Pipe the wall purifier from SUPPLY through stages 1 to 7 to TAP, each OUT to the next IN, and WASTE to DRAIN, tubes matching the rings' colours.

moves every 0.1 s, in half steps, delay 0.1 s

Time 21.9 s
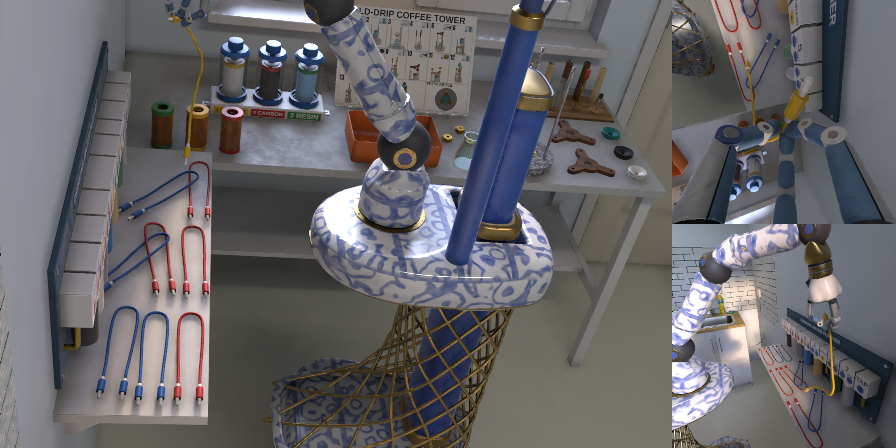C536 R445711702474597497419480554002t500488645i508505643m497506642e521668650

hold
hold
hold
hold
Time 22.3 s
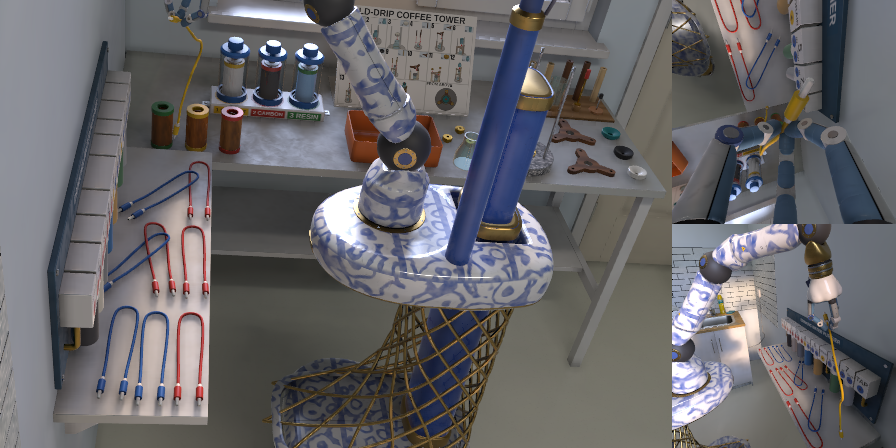C536 R445711702474597497419480554002t500488645i508505643m497506642e521668650

hold
hold
hold
hold
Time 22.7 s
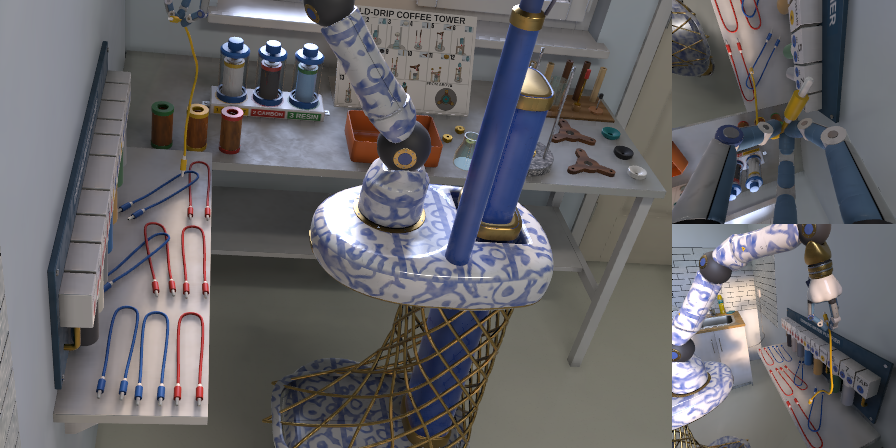C536 R445711702474597497419480554002t500488644i508505643m497506642e521668650

hold
hold
hold
hold
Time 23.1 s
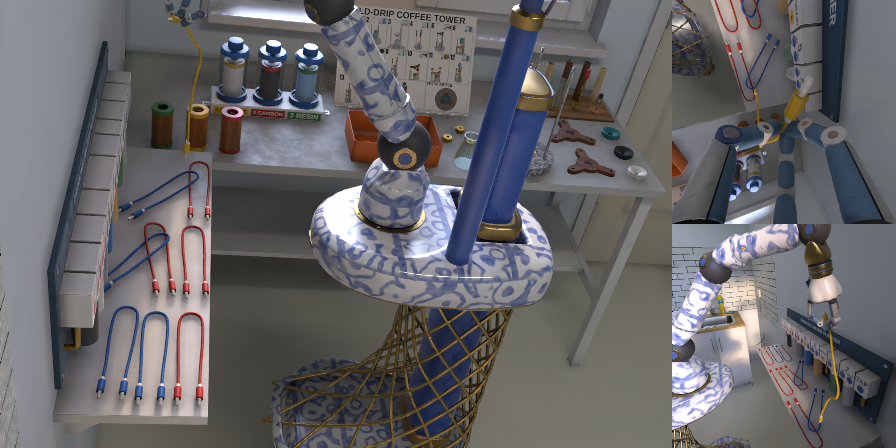C536 R445711702474597497419480554002t500488645i508505643m497506642e521668650

hold
hold
hold
hold
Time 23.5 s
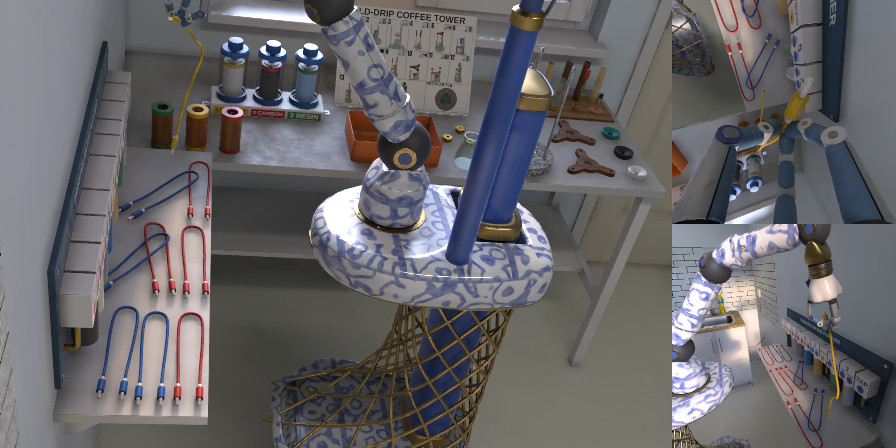C536 R445711702474597497419480554002t500488645i508505643m497506642e521668650

hold
hold
hold
hold
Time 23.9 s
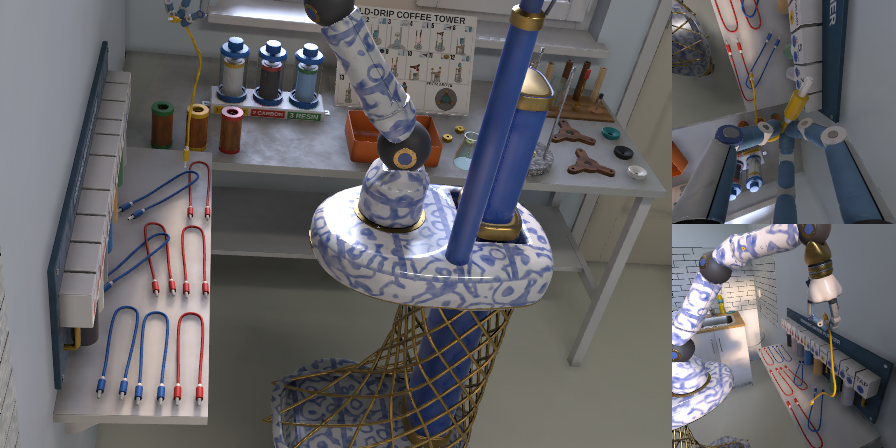C536 R445711702474597497419480554002t500488645i508505643m497506642e521668650

hold
hold
hold
hold
